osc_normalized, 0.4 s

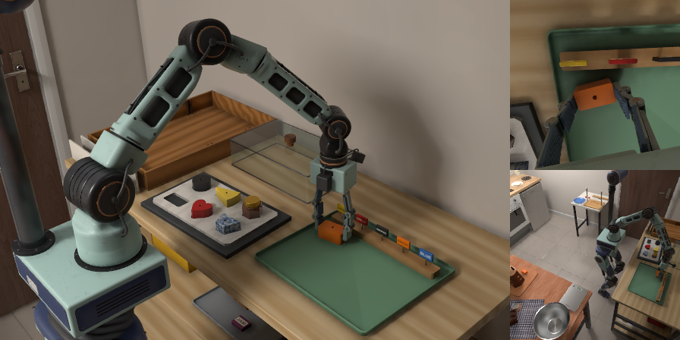R 551 -137 38, 0 -1 -100, 20 -98 1, 67. Base. Camera -410 -1037 947, 55 68 -49, 76 -65 -5

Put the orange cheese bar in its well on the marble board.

[-0.008, 0.017, 0.177, 0.000, 0.000, 0.000, 0.07, 0.000, 0.000, 0.000]
